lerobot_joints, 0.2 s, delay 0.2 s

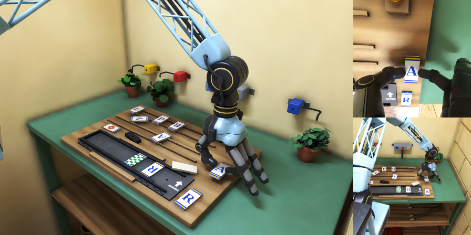R joints -8 54 -44 103 51 44 10, 667 -278 866, 0 -3 -100, 29 -96 3, 27, tips 0 -27 158, 30 114 166, 0 23 160, -30 112 167. Torso joints 541. Camera 231 -704 1330, 49 75 -45, 84 -55 1
{"j1.pos": -7.8, "j2.pos": 54.2, "j3.pos": -44.0, "j4.pos": 103.3, "j5.pos": 51.2, "j6.pos": 43.6, "j7.pos": 10.3, "grip.pos": 18, "thumb_x.pos": 0.0, "thumb_y.pos": -26.9, "thumb_z.pos": 158.1, "index_x.pos": 30.3, "index_y.pos": 113.7, "index_z.pos": 166.2, "middle_x.pos": 0.0, "middle_y.pos": 23.3, "middle_z.pos": 160.3, "ring_x.pos": -30.3, "ring_y.pos": 112.4, "ring_z.pos": 166.8, "t1.pos": 541.0}

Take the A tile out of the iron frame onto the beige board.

{"j1.pos": -7.5, "j2.pos": 54.6, "j3.pos": -43.7, "j4.pos": 102.7, "j5.pos": 51.9, "j6.pos": 43.2, "j7.pos": 10.0, "grip.pos": 8, "thumb_x.pos": 0.0, "thumb_y.pos": -24.1, "thumb_z.pos": 156.7, "index_x.pos": 30.3, "index_y.pos": 116.6, "index_z.pos": 163.8, "middle_x.pos": 0.0, "middle_y.pos": 20.2, "middle_z.pos": 159.2, "ring_x.pos": -30.3, "ring_y.pos": 112.3, "ring_z.pos": 167.0, "t1.pos": 541.1}
